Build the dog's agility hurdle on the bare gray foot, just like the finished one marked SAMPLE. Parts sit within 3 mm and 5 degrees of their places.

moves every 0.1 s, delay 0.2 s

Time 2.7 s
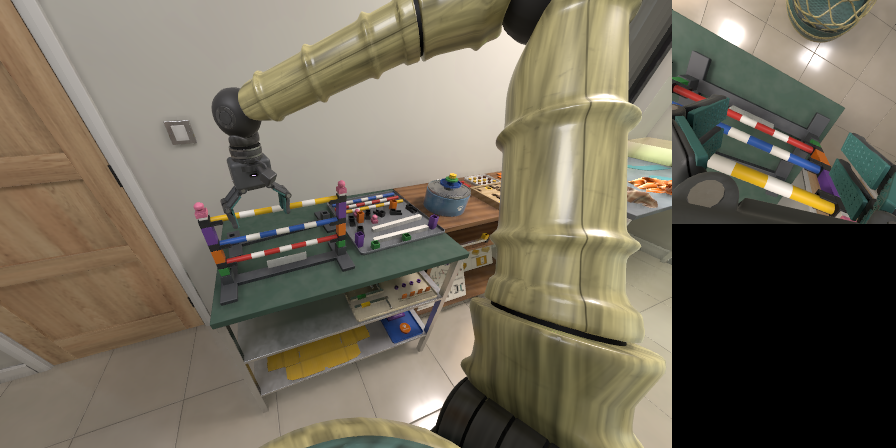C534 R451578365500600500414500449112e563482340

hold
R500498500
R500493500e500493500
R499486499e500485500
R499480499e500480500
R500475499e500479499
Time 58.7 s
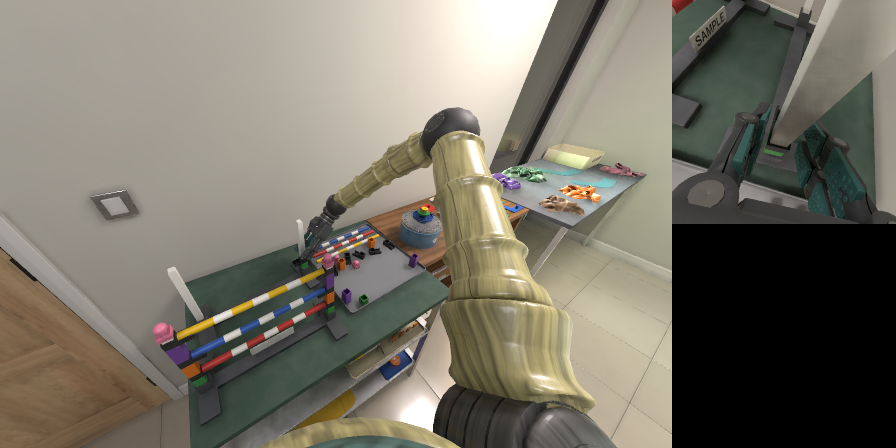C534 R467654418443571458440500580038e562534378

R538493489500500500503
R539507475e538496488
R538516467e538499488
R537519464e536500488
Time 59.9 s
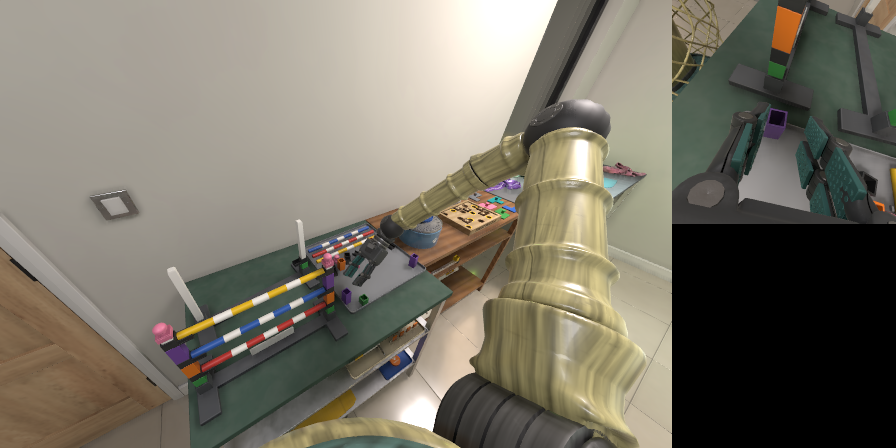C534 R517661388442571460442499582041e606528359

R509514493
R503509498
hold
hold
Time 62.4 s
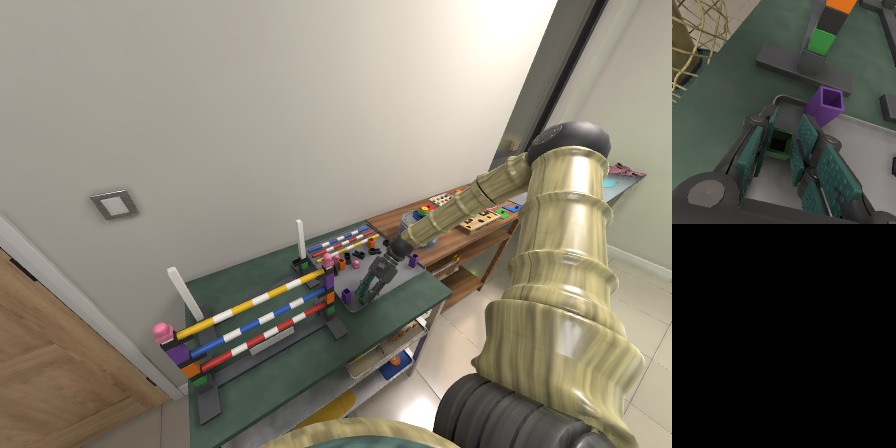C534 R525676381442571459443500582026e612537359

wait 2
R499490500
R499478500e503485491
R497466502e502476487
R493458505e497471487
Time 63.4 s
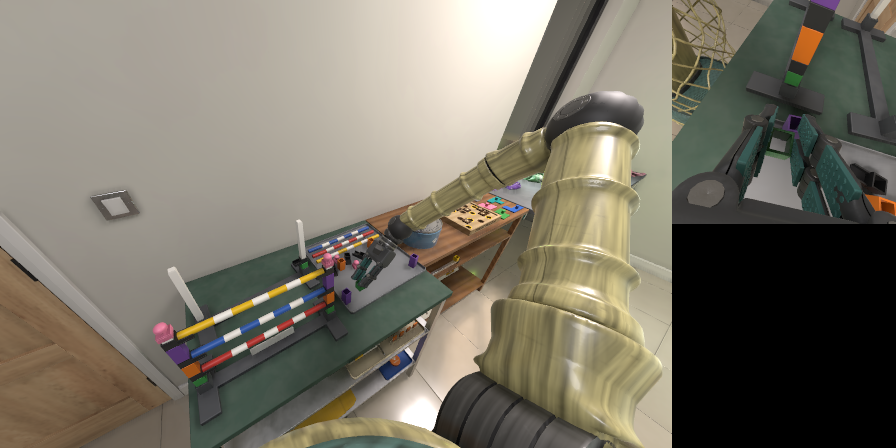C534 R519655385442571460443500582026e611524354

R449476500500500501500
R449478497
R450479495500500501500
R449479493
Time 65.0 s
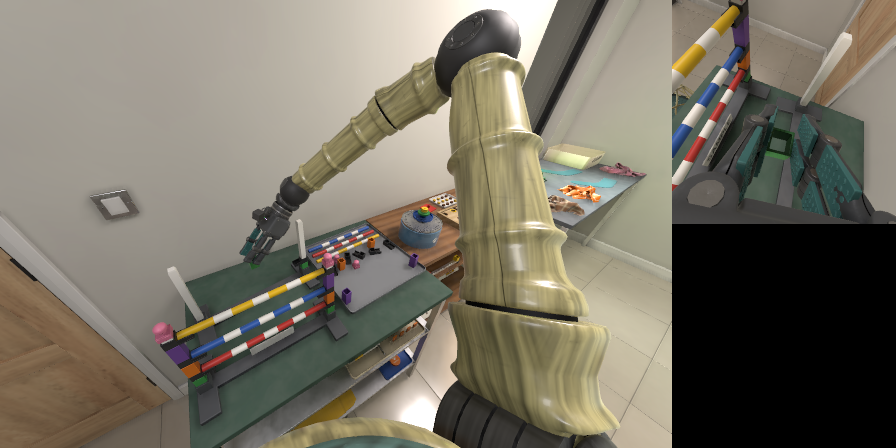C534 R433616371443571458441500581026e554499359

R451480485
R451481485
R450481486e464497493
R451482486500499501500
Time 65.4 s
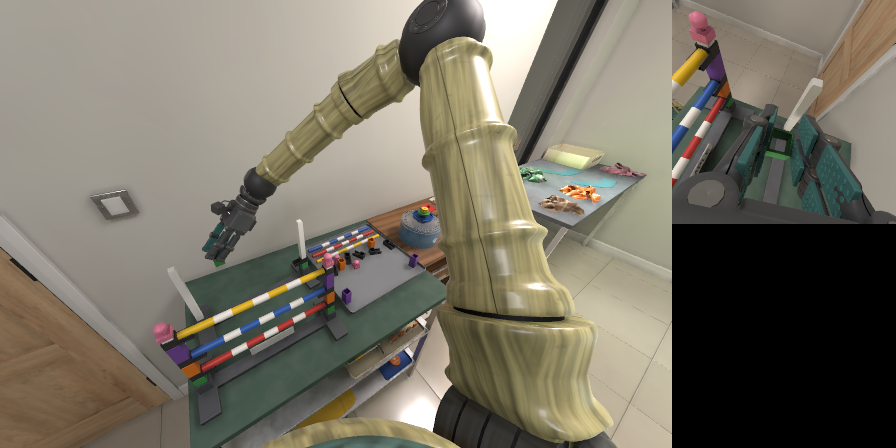C534 R414608365443571458440500580026e537495355

R455486486
R462491488
R473498492
R484504496
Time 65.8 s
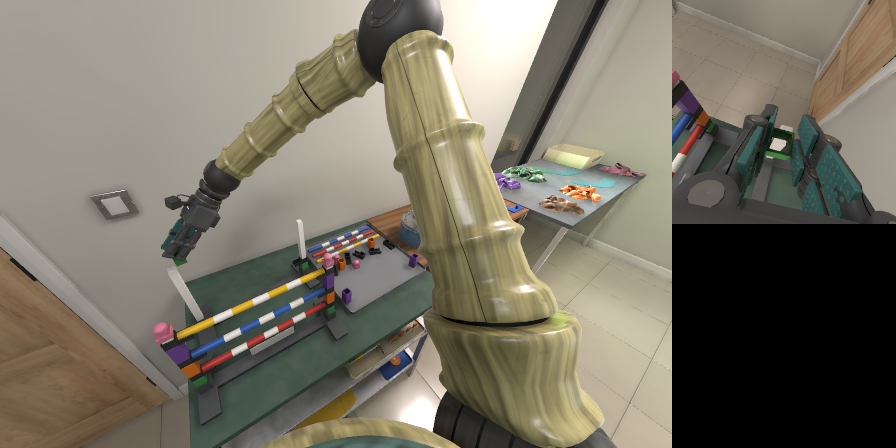C534 R390600358444570457439500580026e521493351

R493504498
R498501500
hold
hold
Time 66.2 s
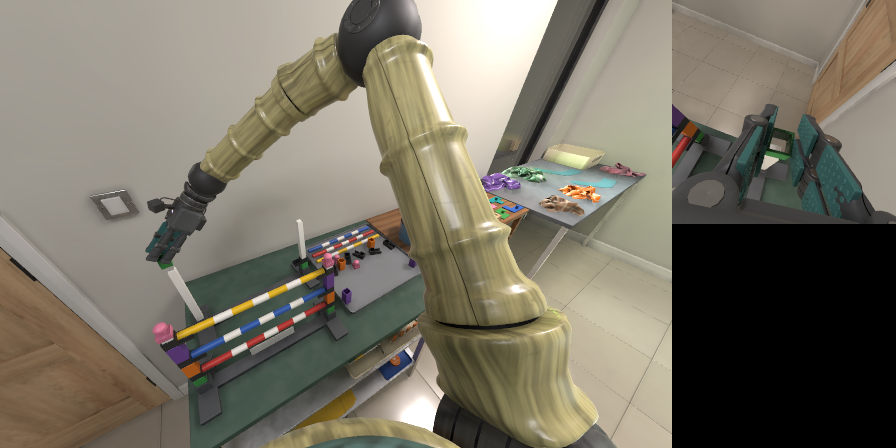C534 R384601356443570457440500580026e514495350

R501506500500500499500
R502512500
R501513500
R500510500
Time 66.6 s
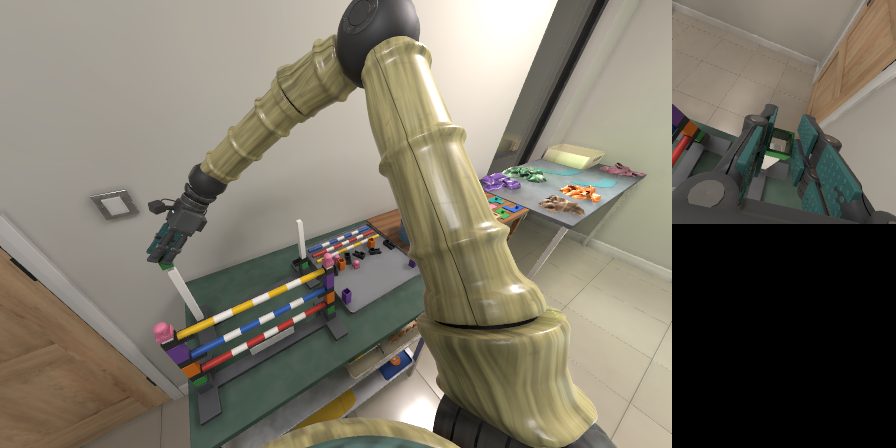C534 R384603356443571457440500580026e513495351

R500507500
R500505499
R500503499
R500501500
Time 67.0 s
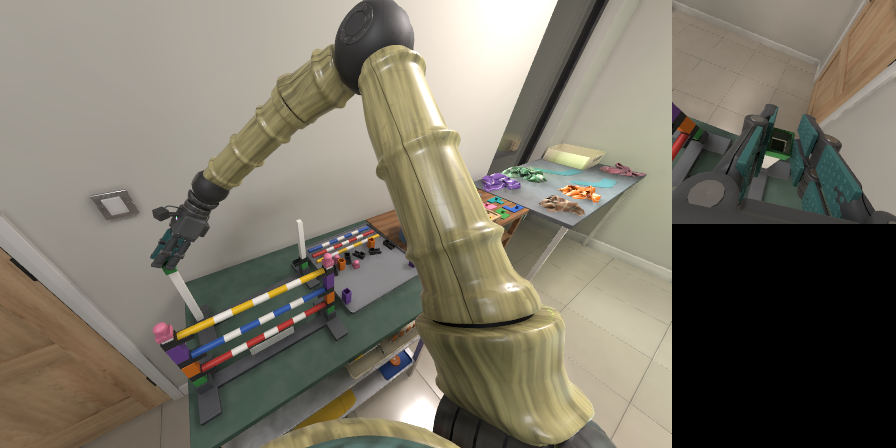C534 R384607356443570457440500580026e512497352

hold
hold
R500510499
R500521499
R500532500
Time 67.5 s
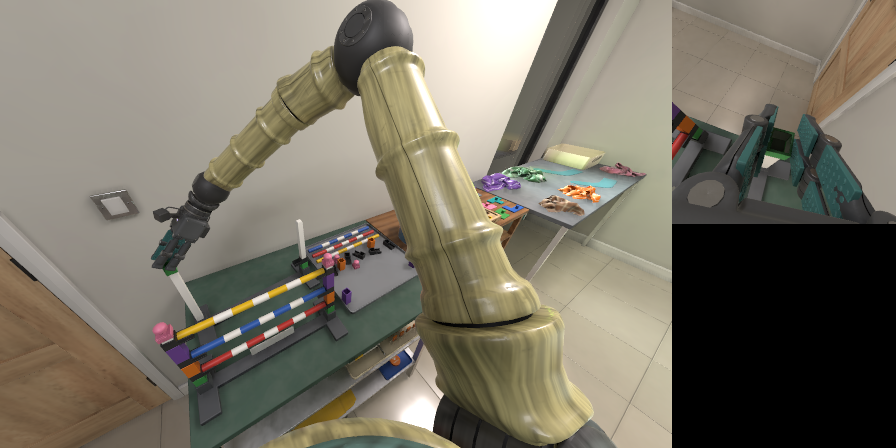C534 R384607356443571457440500580026e512498353

R500539501
R500545500
R500547500e492531520
R500547500e493533520
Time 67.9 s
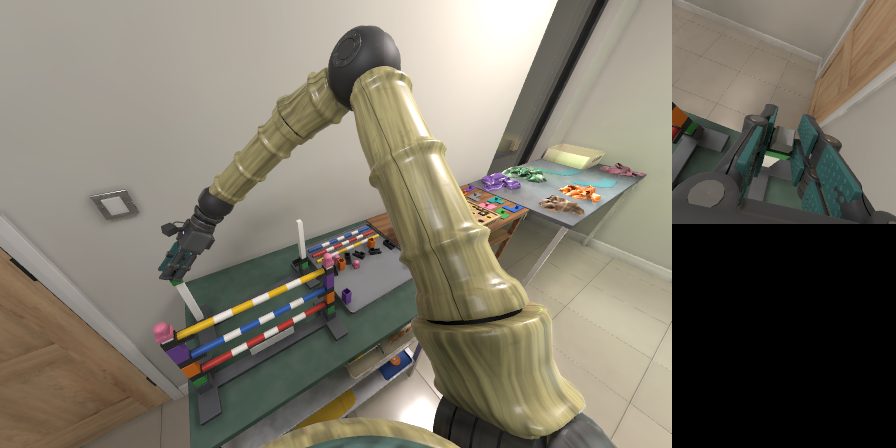C534 R384620356444570457440500580026e509505358

R500548500e492534518
R500547500e492535516
R500545499e492534515
R500539499e493530512
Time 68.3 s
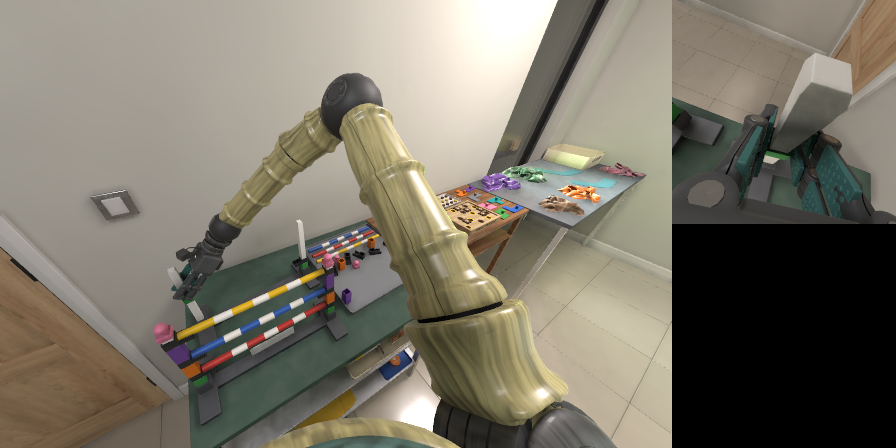C534 R384642356443570457440500580026e505520366

R500533499e494525509
R500523500e496518506
R500514500e498511504
R500506500e499505502
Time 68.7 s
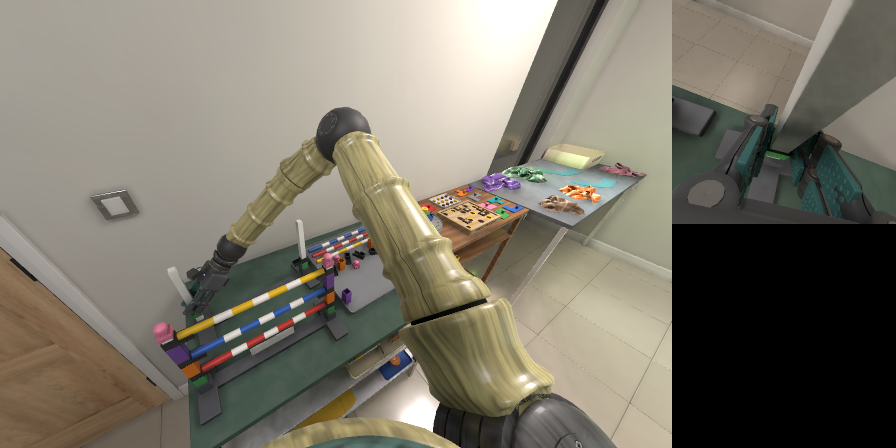C534 R384659356443570457440500580026e502534372

R500502499e500501500
hold
hold
R500501500500500500513
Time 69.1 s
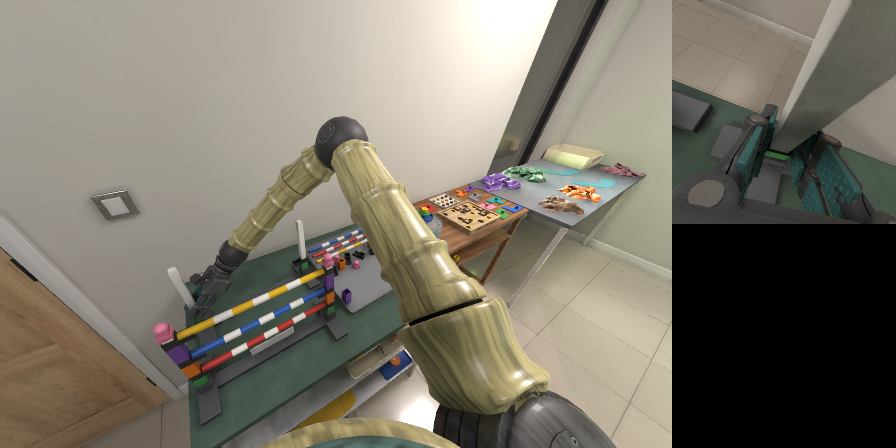C534 R384663356443570457440500580026e502537373

hold
hold
hold
R501498500
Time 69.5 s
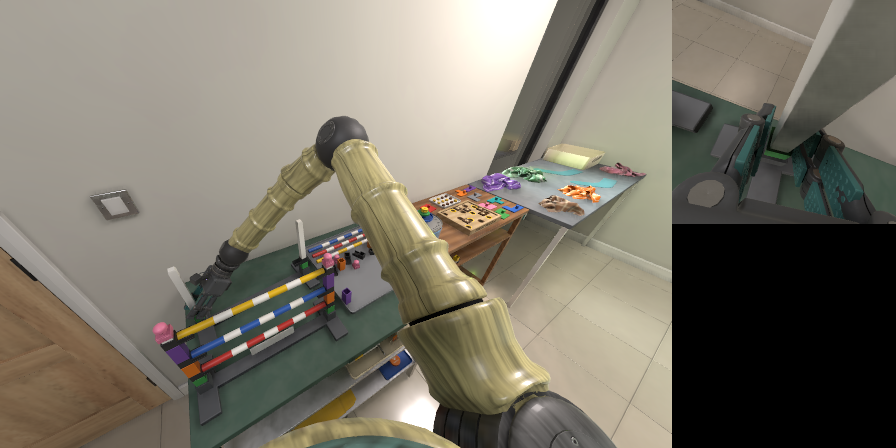C534 R384663356443570457440500580031e502537373

R505492503
R511485508
R518477514
R525471517500499500503
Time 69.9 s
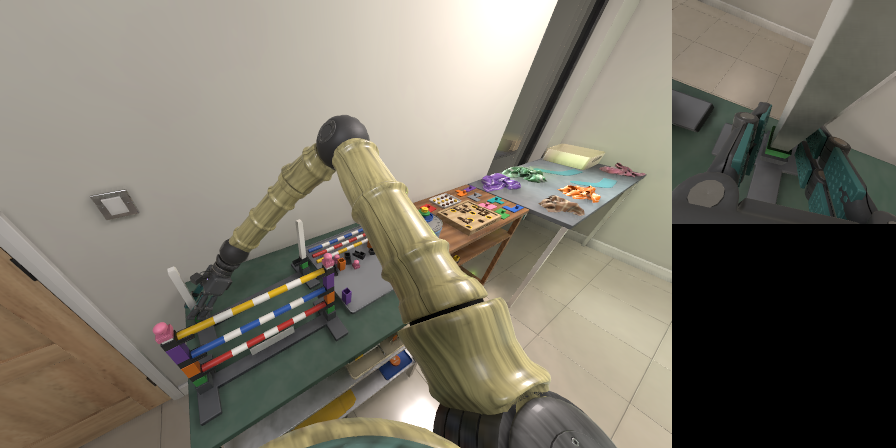C534 R385662357443570457440500580039e503536373

R536474515501495498500
R544481511502491497500
R549487507502487497500
R552492505502485497500e525484497
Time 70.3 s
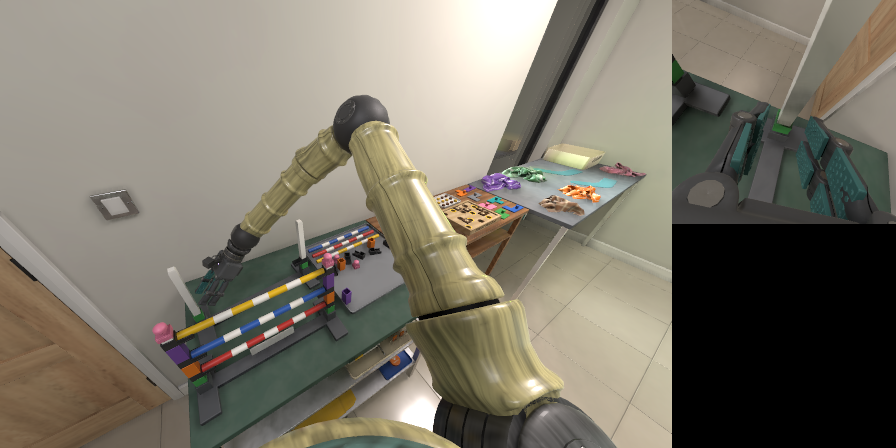C534 R396651363445571456438500578042e513526372

R553495505503484497500e523486497
R553497504503483497500e520486496
R552498504503483497500e519487496
R552498504504483497500e519488495
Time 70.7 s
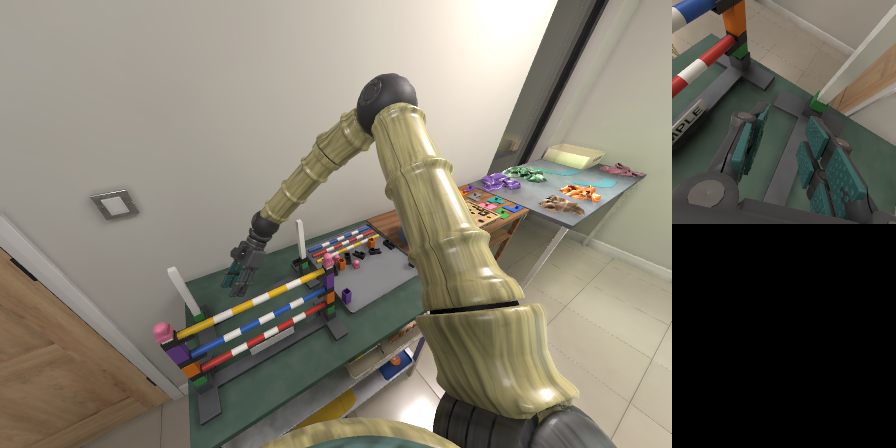C534 R416647366455574450425499566042e524518370

R554499506504483497500e519490495
R554499508503483497500e519491496
R553500509502482498500e519494498
R551501512502482498500e519496498
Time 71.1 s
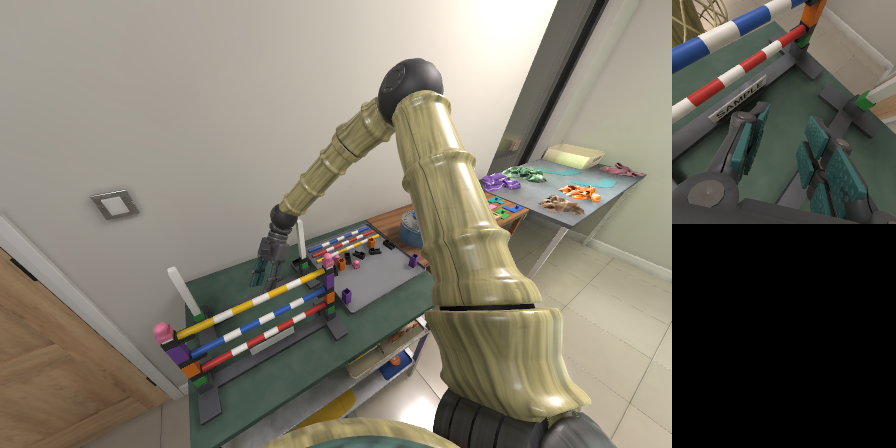C534 R442646369473579445410499543042e534513368

R551502515502483498500
R550502518502482499500
R548504523501481499500
R545506526500481499500e511510506
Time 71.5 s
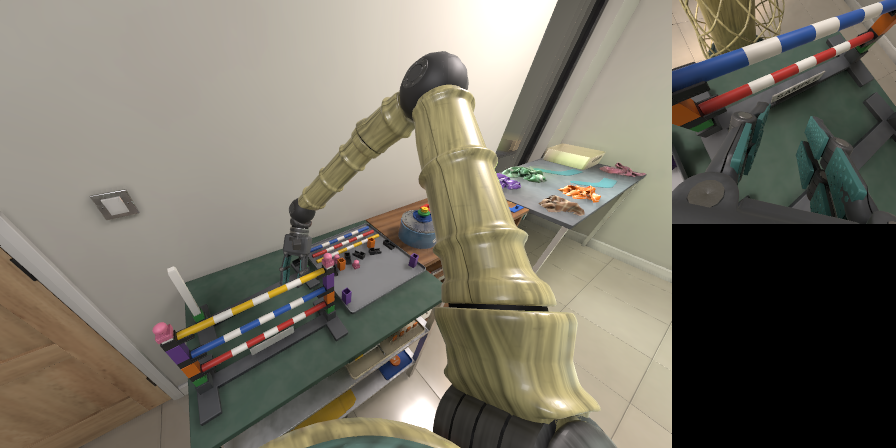C534 R465646374488581443402499519042e544511368

R542508530499481499500e509514509
R539509533498481499500e504516510
R537510535498481499500e499518510
R534512537498481498500e496520511
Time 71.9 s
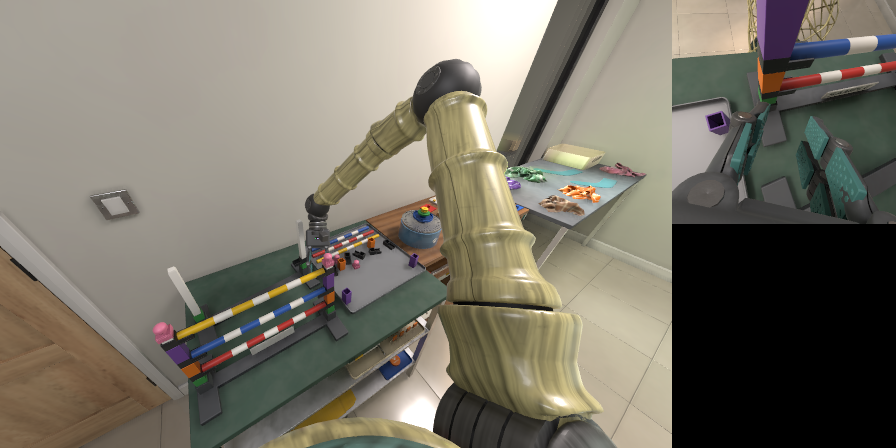C534 R485649386504582442400499491042e550514370

R532511538498482498500
R530511539498482498500
R529512540497481498500
R527511540497481498500
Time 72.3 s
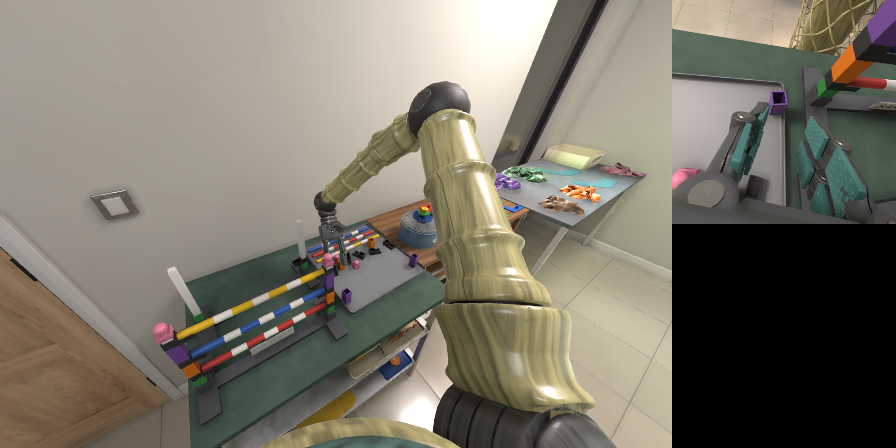C534 R500653402521579443406499465042e550523374

R527512540498481498500e488523510
R527512541498481497500e488525510
R527514541498482497500
R525516541498482497500
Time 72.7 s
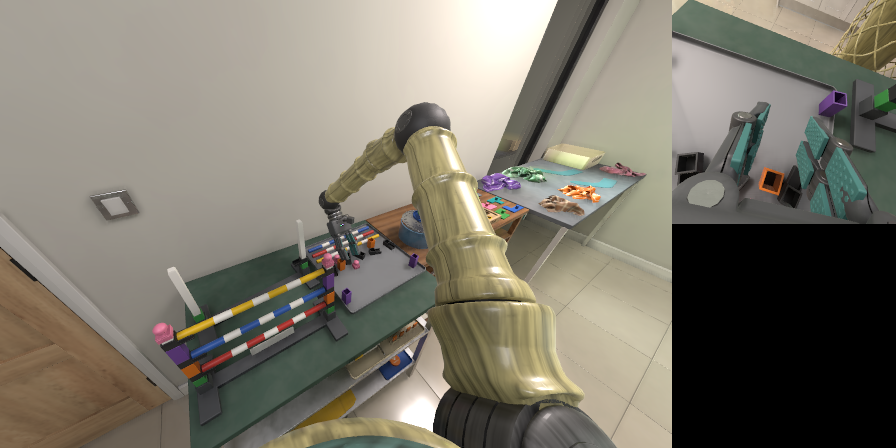C534 R513658420538576447420499441042e545533379

R522517537498483497500
R518517530499486497500
R512517520500490498500
R507515511501494499500
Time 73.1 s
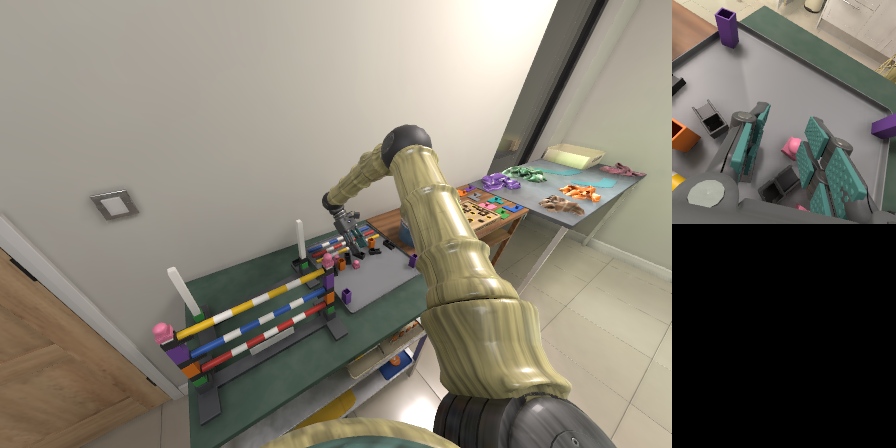C534 R524664437553572456437499422042e539544383

R503508505
R500502501
hold
hold
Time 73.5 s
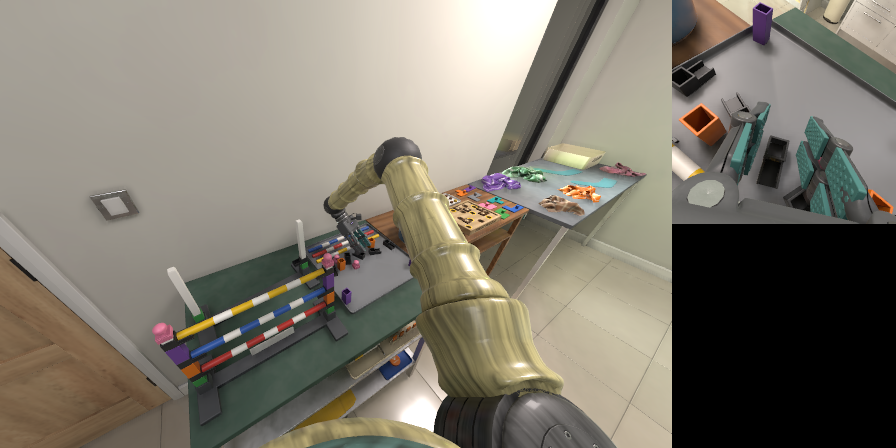C534 R528670443558571461444500417042e536550384

R498505499500501500500
R498511499e499511503
R499515499500501500500e501513503
R500515500500501500500
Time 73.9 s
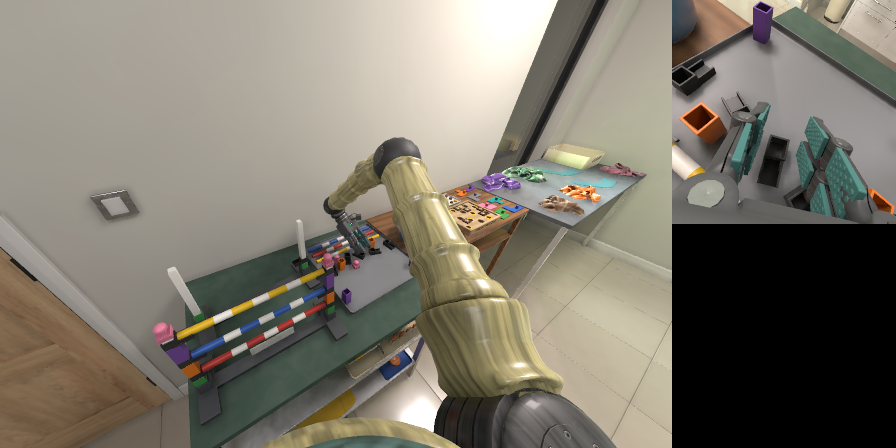C534 R528671443558571461444500417042e536551385

R500512500
R499508500
R499504499
hold
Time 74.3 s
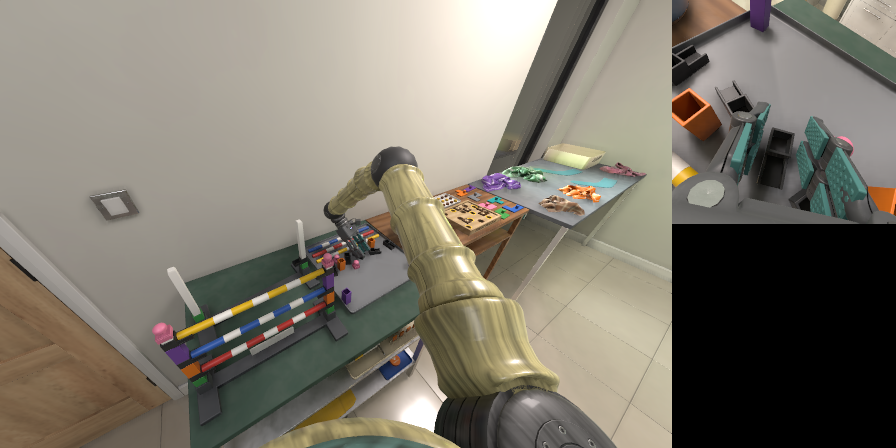C534 R527678443558571460443500418042e535557386

hold
R500499499500500500480
hold
hold
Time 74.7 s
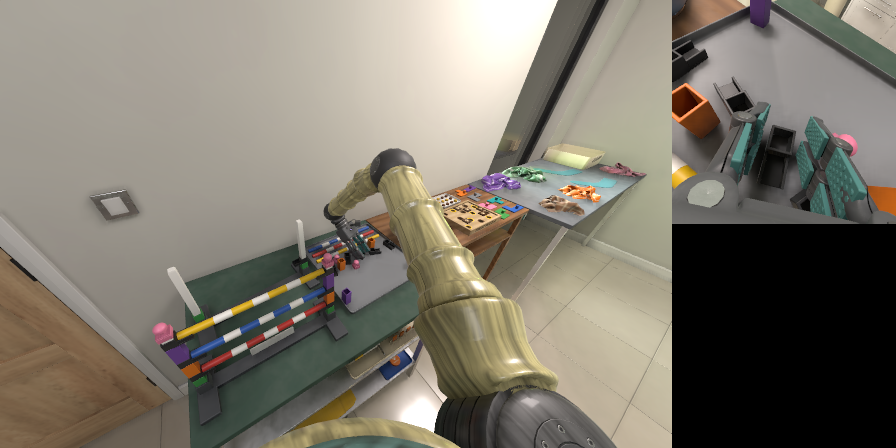C534 R527679443558571460443500418042e535557386

R499500500500500500493
hold
hold
R500500499500500500504
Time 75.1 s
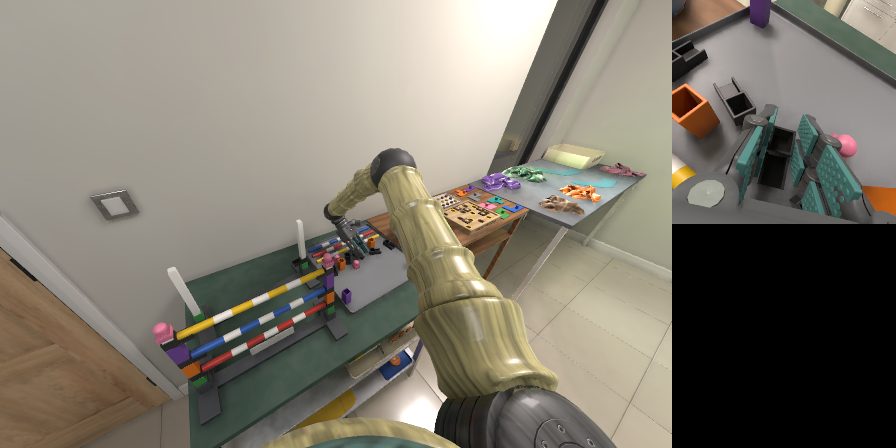C534 R527679443558571460443500418026e535557386

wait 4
R500490500
R499478499
R496466495500502500500
R492459488501505500500e510469493
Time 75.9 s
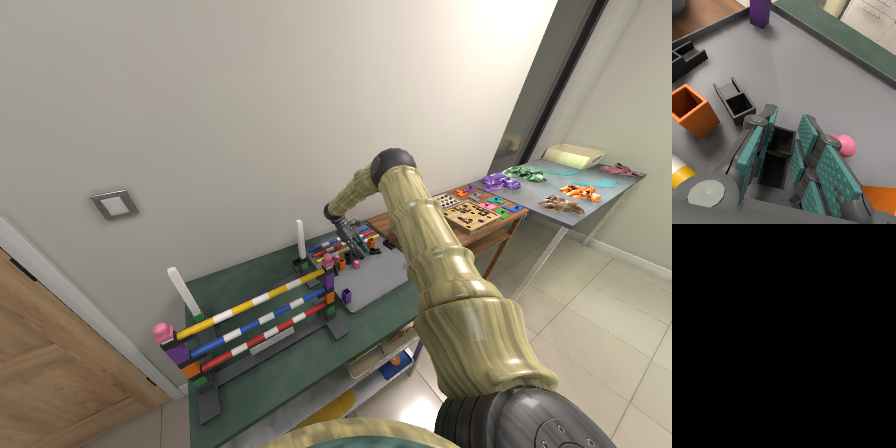C534 R527678443558571460443499418026e535556385

R485458479501509501500e512465491
R479461470501513501500e512466490
R474464465500516501500
R472466464500517502500
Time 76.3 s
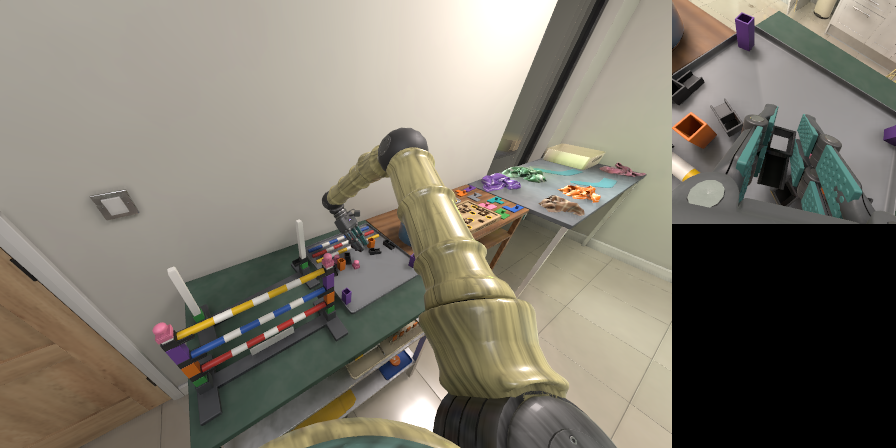C534 R524662438554572457438500422026e539543382

R470468464501517502500
R469469464501517501500e511472487
R468470464500517501500e511475488
R467470465500518501500e509475487
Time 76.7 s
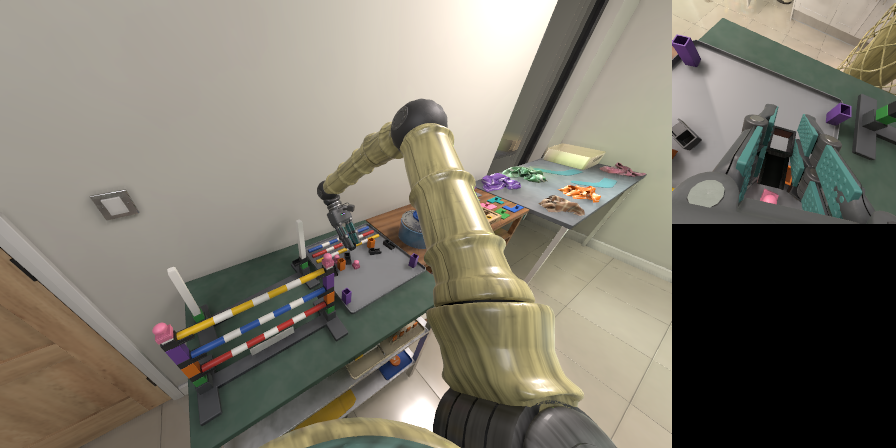C534 R512647423541574447421500439026e543528377

R465471466501518501500e506475486
R462473467501518501500e503477486
R460474468500517501500e500479487
R459476470500517500500e498481488
